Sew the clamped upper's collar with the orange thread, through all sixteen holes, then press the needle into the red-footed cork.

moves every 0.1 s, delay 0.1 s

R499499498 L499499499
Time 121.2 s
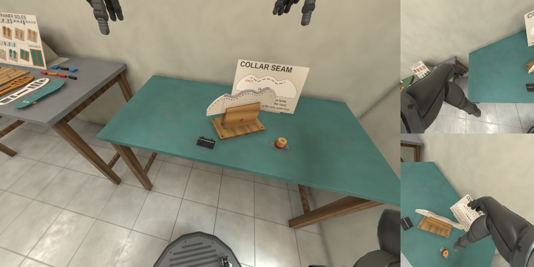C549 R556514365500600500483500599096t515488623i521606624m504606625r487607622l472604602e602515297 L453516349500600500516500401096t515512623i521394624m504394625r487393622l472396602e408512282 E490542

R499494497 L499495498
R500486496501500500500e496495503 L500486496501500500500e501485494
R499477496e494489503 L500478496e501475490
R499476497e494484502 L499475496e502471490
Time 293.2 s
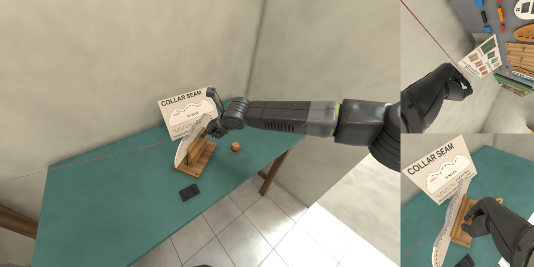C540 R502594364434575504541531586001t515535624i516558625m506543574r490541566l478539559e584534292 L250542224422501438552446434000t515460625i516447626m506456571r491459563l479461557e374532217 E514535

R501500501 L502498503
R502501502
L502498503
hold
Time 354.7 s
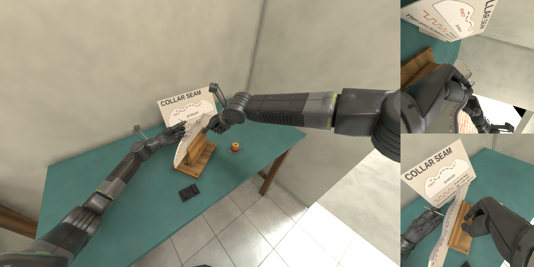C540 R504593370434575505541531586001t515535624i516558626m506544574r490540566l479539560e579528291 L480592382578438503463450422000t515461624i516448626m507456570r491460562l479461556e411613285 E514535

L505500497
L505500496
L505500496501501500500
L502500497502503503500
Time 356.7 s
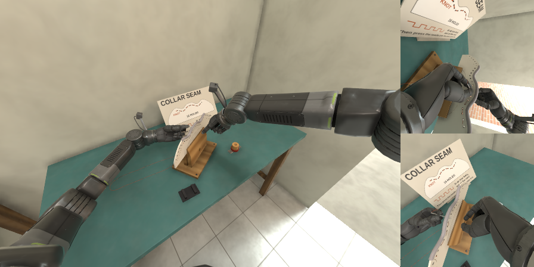C540 R504593370434575505541531586001t515535624i516558626m506544574r490540566l479539560e580528291 L482595379591465480463450422000t515461624i516448626m507456570r491460562l479461556e407603294 E514535

L501498497
L501498496
hold
hold
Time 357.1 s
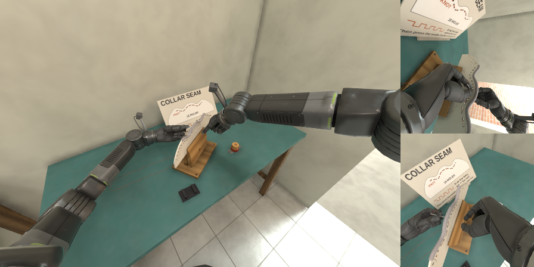C540 R504593370434575505541531586001t515535624i516558626m506544574r490540566l479539560e580528291 L482595378591465480463450422000t515461624i516448626m507456570r491460562l479461556e406603293 E514535

hold
R495499502499499497500 L504499497
R489498505497498494500 L508499496
R485498506497498493500 L510499495
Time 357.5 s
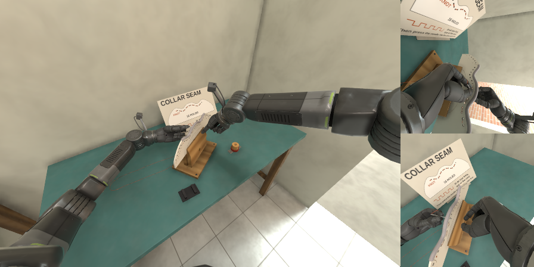C540 R503593370436576504541531586001t515535624i516558626m506544574r490540566l479539560e578528291 L483595378591465480463450422000t515461624i516448626m507456570r491460562l479461556e406603293 E514535

R486498505497498493500 L509499495
R488498504497498494500 L508499495
R490498503498498495500 L508499495
R493498502499498497500e487508504 L506498496e499498501
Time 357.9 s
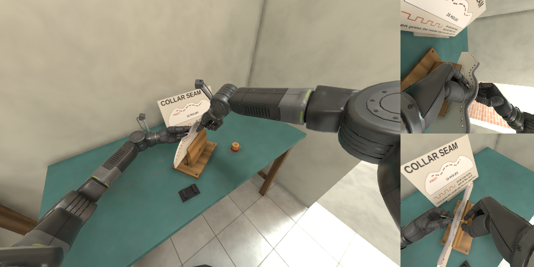C540 R498593373443582498542531585001t515535624i516558626m506544574r490540566l479539560e569530294 L486595377591465480463450422000t515461624i516448626m507456570r491460562l479461556e407604293 E514535

R496499501499499498500e492508503 L504498497
R499499500e496508503 L502498499
hold
hold
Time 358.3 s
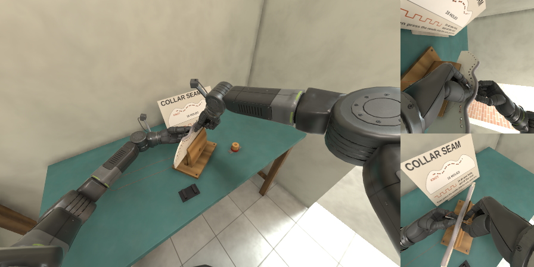C540 R496593373445584496541531586001t515535624i516558626m506544574r490540566l479539560e566532295 L488595376591465480463450422000t516461624i516447626m507456570r491460562l479461556e407603293 E514535

hold
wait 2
R501498498
R501497498
hold
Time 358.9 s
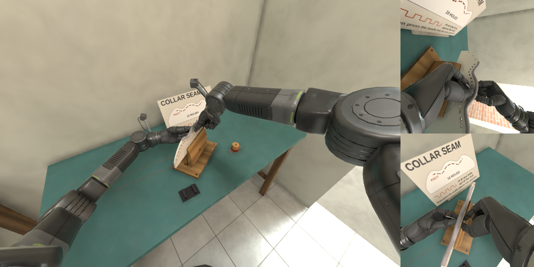C540 R496593373445583496541531586001t515535624i516558626m506544574r490540566l479539560e566533295 L488595376591465480463450422000t516461624i516447626m507456570r491460562l479461556e407603293 E514535

R501498498
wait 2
Rt500502500i500497500
Rt500504500i501495500
Ri501494500
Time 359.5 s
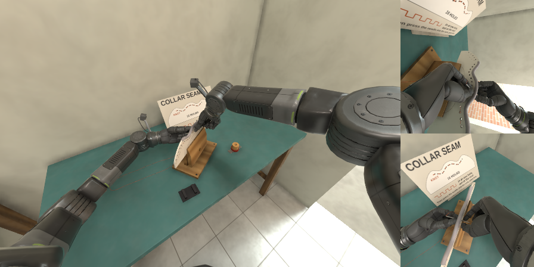C540 R497592373445583496541531586000t515536624i516557626m506544574r490540566l479539560e566532295 L488595376591465480463450422000t516461624i516447626m507456570r491460562l479461556e407603293 E514535

Rt500504500i501495499
Rt500504500i500496499
Rt500501499 Lt500499500i500501500
Rt500502499i500496499m500500499r500500498l500500498 Lt500501500i500499500
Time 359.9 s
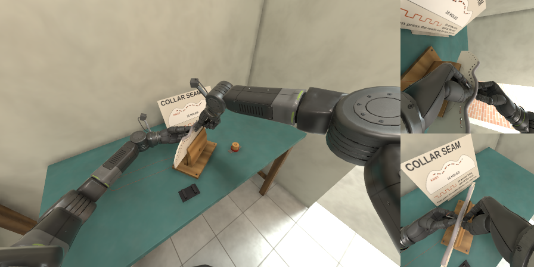C540 R497592373445583496541531586000t515539625i516553626m506544574r490540566l479539560e566532295 L488595376591465480463450422000t516461624i516447626m507456570r491460562l479461556e407603293 E514535

Rm500500498 Lt500502500i500499500
Rm500500497r500500497l500500498 Lt500503500i500498500
Lt500503500i500496500
Lt500504500i499494500
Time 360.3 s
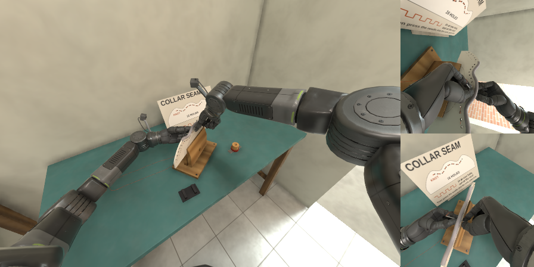C541 R497592373445583496541531586000t515539624i516553626m506544572r490540564l478539558e566532295 L488595376591465480463450422000t516463624i517448626m507456570r491460562l479461556e407603293 E514535

Li499493499
Li499493499
Li499493498
Lt499500500i499497500
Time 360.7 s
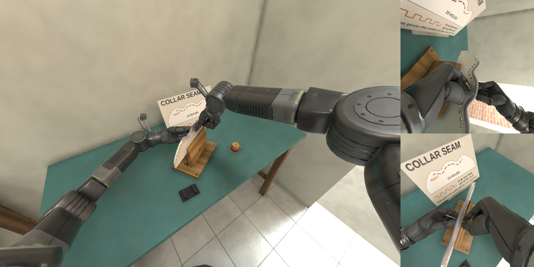C540 R497592373445583496541531586000t515539624i516553626m506544571r490540563l478539557e567532295 L488595376591465480463450422001t516465624i516442625m507456570r491460562l479461556e407603293 E514535

R504499497502500497500 L498500500i500501501
R507500495504500495500e502496499 L494501501t499499501i500503501
R510500493506500492500e507496497 L490502501i500501500m500500501r500500501l500500501
R510500492508499490500e507498498 L489503500m500500502r500500502l500500502
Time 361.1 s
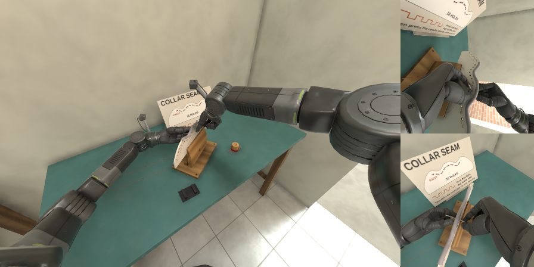C540 R498593372449586499543526587000t515539624i516552626m506544571r490540563l478539557e567531295 L486596377591465479463450422001t515465624i516442626m507456570r491460562l479461556e407604293 E514535

R509501492509499488500e503498499 L490505500
R508501493508499489500e501496498 L492504500m500500502r500500502l500500502
R507502495506499491500 L495504499m500500502
R505500496505499494500i500498499l500500499 L497502499
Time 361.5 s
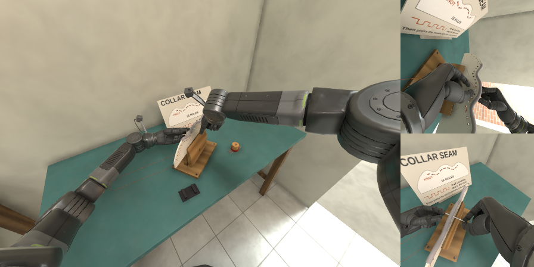C540 R502594370462592509544510589000t515539624i516552626m506544571r490540563l478539557e569530294 L482597377591465480463450422001t515465625i516441625m507456572r491460565l479461559e406604292 E514535

Rt500501500i500499500 Lr500500501
R501499498501500499500t500499500i500501500l500500501
Rt500498500i500501500l500500501
Rt500498500i500502500
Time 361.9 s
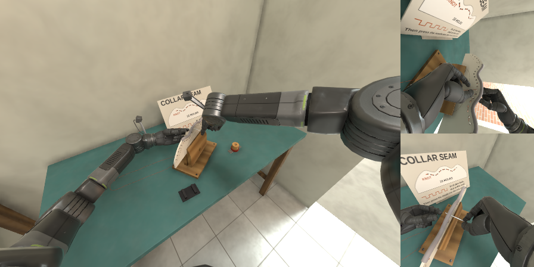C540 R503594370466593512544505590000t515538625i517552626m506544571r490540563l478539557e569528293 L481598377591465480463450422001t515465625i516441625m507456574r491460566l479461559e406604292 E514535

Rt500498500i499505500
Rt500498500i499507500 Lm500500501
Rt500498500i499509500
Rt500499499i499506499m500500501r500500501
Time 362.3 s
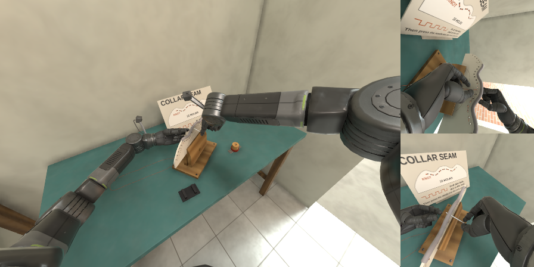C540 R503594370466593511544505590000t515535625i516555626m506544571r490540563l478539558e569528293 L482598377591465480463450422001t515465625i516441625m507456574r491460566l479461559e406604292 E514535

Rt500501500m500500502r500500502l501500501
R500499499500500499500i500501500
R494498503498500495500i500499500m500500502r500500502l501500501e486506504
R487496506496499491500i500499500l500500501e473513507
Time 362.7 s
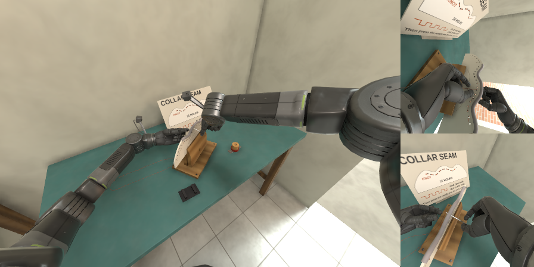C540 R503594370467594511544505590001t515535625i516559625m506544573r490540565l479539559e568528293 L481598377591465480463450422001t515465625i516441625m507456574r491460566l479461559e406604292 E514535

R483496506495499491500e469515507
R486496505496499492500e471512505
R491498503497499494500e477509503 L501499498
R496497501498499496500e486508502
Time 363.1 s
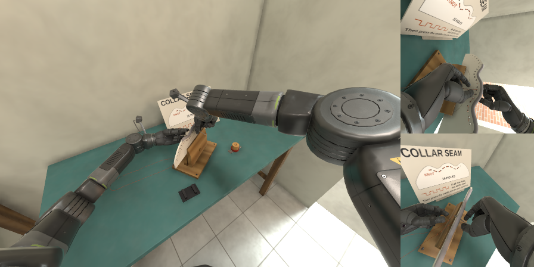C540 R497594372478598505543505590001t515535625i516558625m506544574r490540566l479539559e558533296 L482598377591465480463450422001t515465625i516441625m507456574r491460566l479461559e406604292 E514535

R499498500499500498500
R500499499
hold
hold
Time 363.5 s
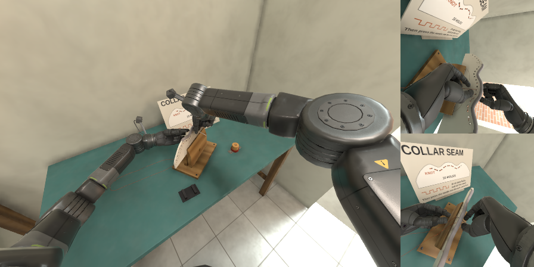C540 R496594373481598503543506590001t515535625i516558625m506544574r490540566l478539559e555535296 L482599377591465480463450422001t515465625i516441625m507456574r491460566l479461559e406604292 E514535

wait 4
R501498499
Rt500504500i500498501e500505501
Rt500506500i500496501
Ri501495500
Ri501495499
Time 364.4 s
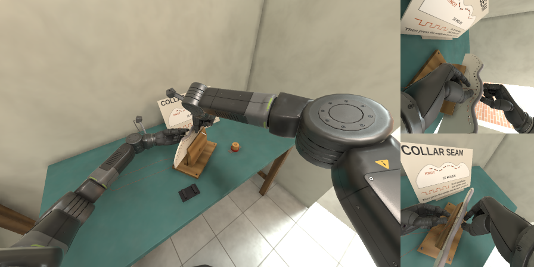C540 R496593373481598503543506590000t515538625i516557626m506544574r490540566l478539559e555536296 L482598377591465480463450422001t515465625i516441625m507456574r491460566l479461559e406604292 E514535

Rt501504498i501494498m500500499r500500499l500500499
R502499498m500500498r500500498l500500498
R505500497m500500497e505506501 L500499499501500501500
R508500495t500504499i500497499r500501498e509508502 L497496504503501502500
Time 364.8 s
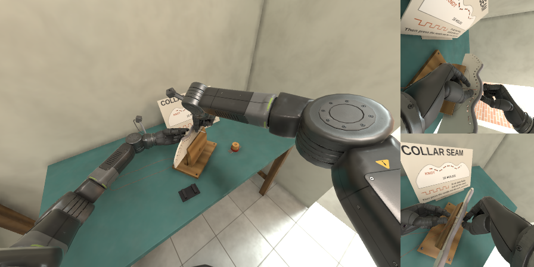C540 R497593373481598503543506590000t515540624i516553626m506544573r490540565l478539558e555536296 L482598377591465480463450422001t515465625i516441625m507456574r491460566l479461559e406604292 E514535

R510501494l501501499e512507501 L495492509506501504500
R512501493m500500499e515506500 L498488512510501507500
R514501492e517506500 L503486512513502511500
R520500490e524509499 L505486510515503513500
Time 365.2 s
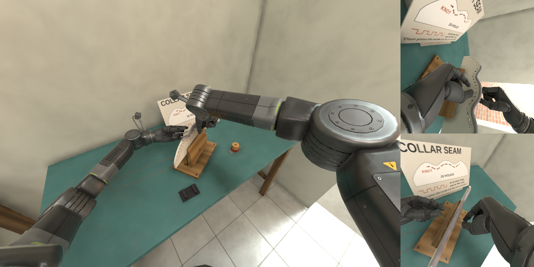C540 R500594371481598503543505590000t515540624i516554626m507544571r490541563l479540557e561538297 L480597380593472476465454418001t515465625i516441625m507456574r491460566l479461559e407601295 E514535

R528498488499500499500e530513498 L504488507515504514500
R539493488496499498500 L502491503515504515500
R549488488493498497500 L501494501514505515500
R555485488492498496500 L500495499513506515500
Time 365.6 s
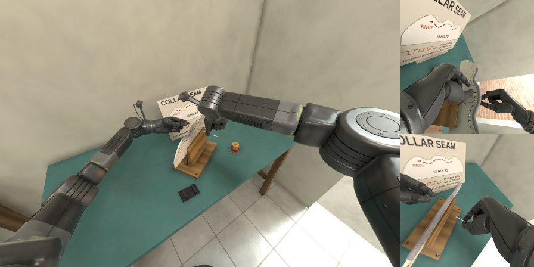C541 R510594367482598501543507590000t515540624i516554626m507544570r490541563l479540557e572542296 L481593383595495468468465412001t515465625i516441625m507456574r491460566l479461559e408595301 E514535

R557485487492497496500 L500497499512506515500
R558486487493496496500e536491485 L500497499512507516500
R558486487493496496500e536492482 L500497499512507516500
R558487486494496496500e534492481 L501495499511507516500
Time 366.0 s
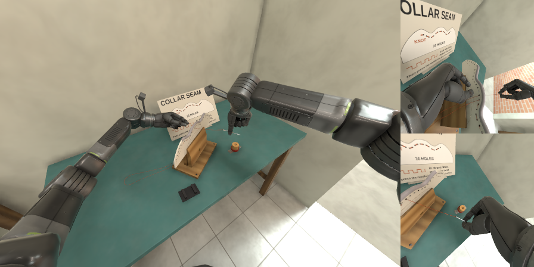C540 R533588362488599491540514591000t515540624i516554626m507544570r490541563l479540557e588539290 L481593383590521461467474409001t515465625i516441625m507456574r491460566l479461559e408589305 E514535

R557487485495496496500e534495479 L501496499510507516500
R557487485496496496500e532494478 L502494500510508516500
R558488484496495495500 L502495500509508517500
R557489485497495495500 L503494500508508518500
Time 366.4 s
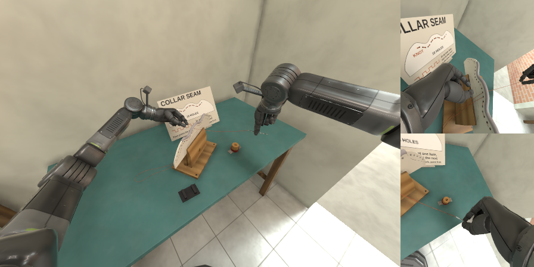C540 R556584357494598483536518592000t515540624i516554626m507544570r490541563l479540557e602536282 L481593384578545457463479409001t515465625i516441625m507456574r491460566l479461559e408582309 E514535

R558489484497495495500 L503495500507507518500
R558490483497496494500 L503495499506507518500
R557490483498496493500e523497475 L503497499504506517500
R556490483499495493500e522495473 L503497499503505514500
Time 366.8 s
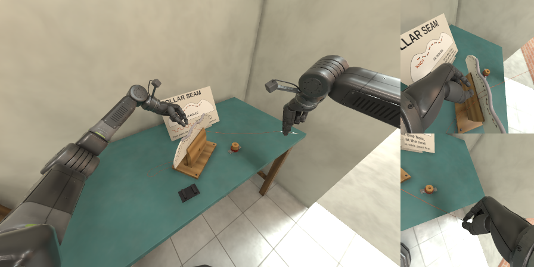C540 R579580351502598479531520593000t515540624i516554626m507544570r490541563l479540557e613536272 L481593384560566456459478412001t515465625i516441625m507456574r491460566l479461559e412575314 E514535

R556490483499495493500 L502498499502503511500
R557491482499496492500
R556492481499496491500
R556491481499496491500
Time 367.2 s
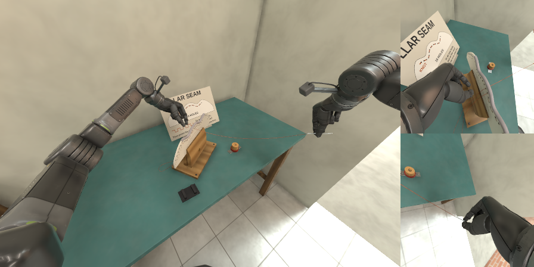C540 R602576344513597478527518595000t515540624i516554626m507544570r490541563l479540557e622535261 L481593384547576455458474413001t515465625i516441625m507456574r491460566l479461559e414571316 E514535

R555491481499496490500e514501474 L500499499500500500500
R556492481499496489500e512498475
R555492481499496489500
R555491480499497488500
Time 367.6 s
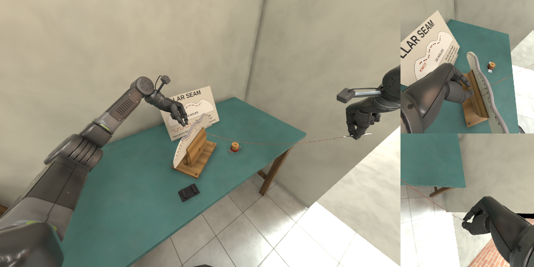C540 R624573337527594477524516596000t515540624i516554626m507544570r490541563l479540557e628535250 L481593384547576455458474413001t515465625i516441625m507456574r491460566l479461559e414570316 E514535

R554492480499497488500
R554492480498497487500
R554491479498497487500
R553491479498498486500e506503479
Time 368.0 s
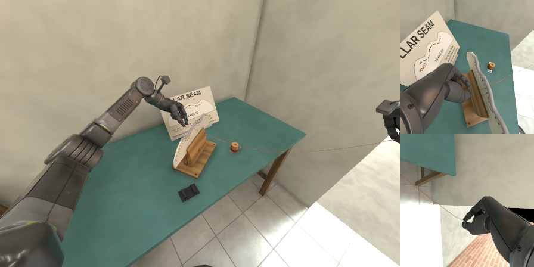C540 R647570330543587477522514596000t515540624i516554626m507544570r490541563l479540557e632537241 L481593384547576455458474413001t515465625i516441625m507456574r491460566l479461559e414571317 E514535

R552490478498499486500e505501481
R552490478497499485500
R552490477497499485500 L499499499
R552490476496499484500
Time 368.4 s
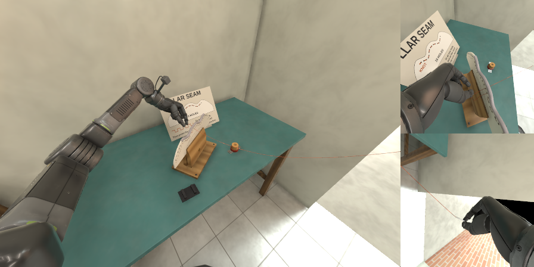C540 R669567321559577476523513597000t515540624i516554626m507544570r490541563l479540557e634538233 L481593384547576455458474413001t515465625i516441625m507456574r491460566l479461559e414571317 E514535

R551488476496500484500
R551488474495500483500
R550488473494500483500
R549487472494501483500e501501489
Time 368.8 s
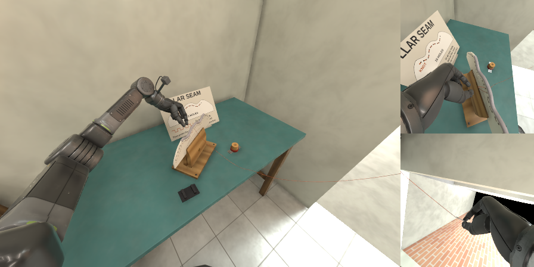C540 R691562312574561472525514596000t515540624i516554626m507544570r490541563l479540557e635541227 L481593384547576455458474413001t515465625i516441625m507456574r491460566l479461559e414571317 E514535

R548486471494501483500
R547484470493501483500
R546483468493502483500
R544482467493502483500
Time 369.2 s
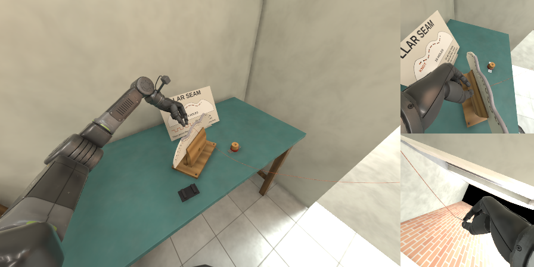C540 R712556300586539466530516594000t515540624i516554626m507544570r490541563l479540557e636542222 L481593384547576455458474413001t515465625i516441625m507456574r491460566l479461559e414570317 E514535

R543481465493502484500
R539481464494501485500
R534481466495501487500
R527484471497501490500
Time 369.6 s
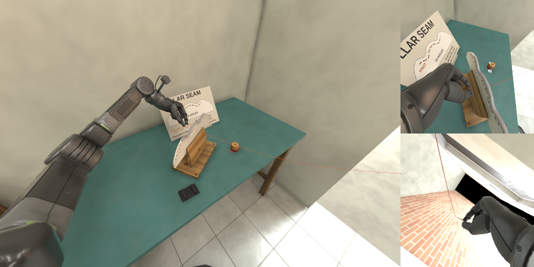C540 R729549287591517461536518592000t515540624i516554626m507544570r490541563l479540557e636544218 L481592384547576455458474413001t515465625i516441625m507456574r491460566l479461559e414570317 E514535

R519488478498501493500
R509493487499501496500
hold
hold
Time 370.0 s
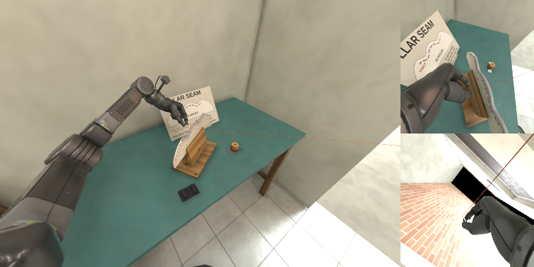C540 R738544278591506460539517590000t515540624i516554626m507544570r490541563l479540557e636545216 L481593384547576455458474413001t515465625i516441625m507456574r491460566l479461559e414571317 E514535

hold
hold
hold
R497498499 L498499499
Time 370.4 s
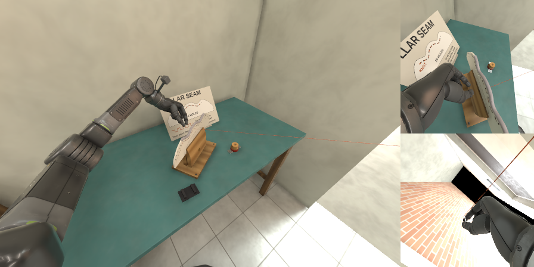C540 R738544277591506459539517590000t515540624i516554626m507544570r490541563l479540557e636545216 L481593384547576455458474413001t515465625i516441625m507456574r491460566l479461559e414570317 E514535

R496498499 L497499499
Rt502504499
hold
hold
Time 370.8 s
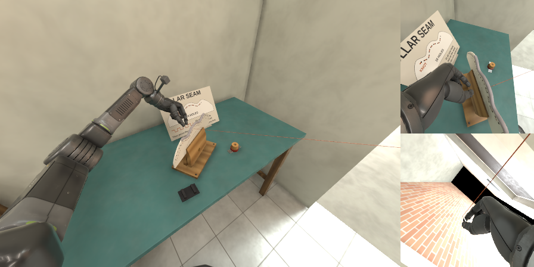C540 R738544277591506459539517590000t515541624i516554626m507544570r490541563l479540557e636545215 L480592384547576455458474413001t515465625i516441625m507456574r491460566l479461559e414571317 E514535

hold
hold
hold
hold
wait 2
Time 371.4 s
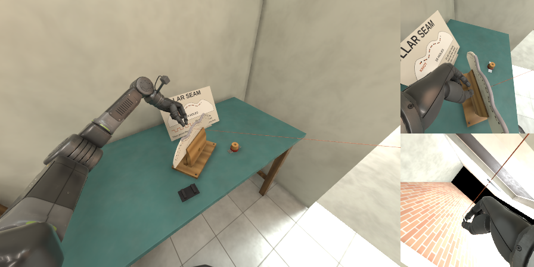C540 R738544277591506459539517590000t516541624i516554626m507544570r490541563l479540557e636545215 L480593384547576455458474413001t515465625i516441625m507456574r491460566l479461559e414571317 E514535

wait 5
R500498498t500503499
R501498498
R501498498
R499498500501500500500
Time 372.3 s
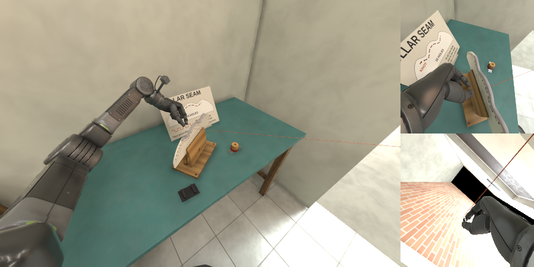C540 R738544277591506459539517590000t515540624i516554626m507544570r490541563l479540557e636545216 L480592384547576455458474413001t515465625i516441625m507456574r491460566l479461559e414571317 E514535

R493501506503499502500
R486504513506498505500
R478508520510498509500
R472511525513497512500e499496503
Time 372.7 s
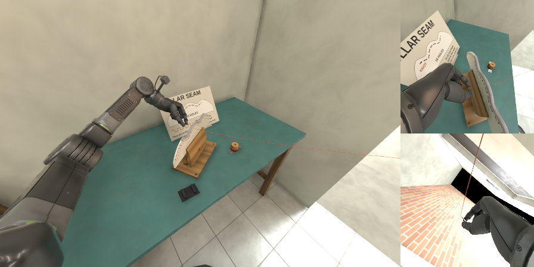C540 R735546281591512461537514592000t515540624i516554626m507544570r490541563l479540557e636545216 L480592384547576455458474413001t515465625i516441625m507456574r491460566l479461559e414571317 E514535

R467513529515497514500
R465513530515497515500
R463514530515497516500
R462514530515496516500
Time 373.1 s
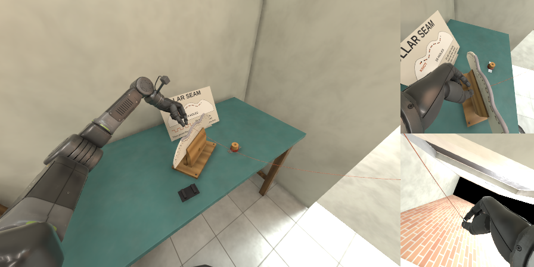C540 R723552293588536470532502595000t515540624i516554626m507544570r490541563l479540557e636544217 L480593384547576455458474413001t515465625i516441625m507456574r491460566l479461559e414571317 E514535

R462514529515497517500
R461513529514497517500
R460512528514497517500
R459513528513497518500e499498504
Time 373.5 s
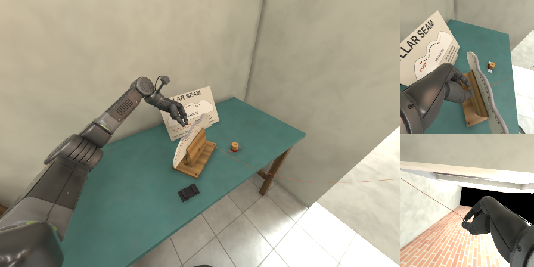C540 R707559305578560483528490595000t515540624i516554626m507544570r490541563l479540557e636545218 L480593384547576455458474413001t515465625i516441625m507456574r491460566l479461559e414571317 E514535

R459513527513497518500e499497505
R458513527513498518500e500498506
R459513526512498518500e499499506
R459513526512498519500
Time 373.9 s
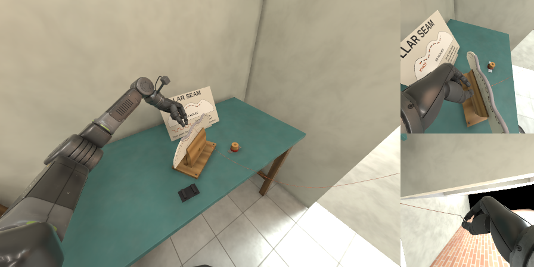C540 R691566317561579498529480593000t515540624i516554626m507544570r490541563l479540557e636544220 L480593384547576455458474413001t515465625i516441625m507456574r491460566l479461559e414571317 E514535

R458512526511497519500
R458513525511498519500
R458512525510498519500
R458513524510498520500
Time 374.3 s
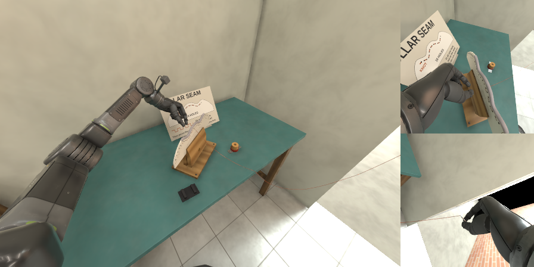C540 R673572328538591513533474591000t515540624i516554626m507544570r490541563l479540557e636544222 L480593384547576455458474413001t515465625i516441625m507456574r491460566l479461559e414571317 E514535

R458511524510498520500
R459511523509498520500
R459510523508498520500e499501511
R458510522508498520500e499500511
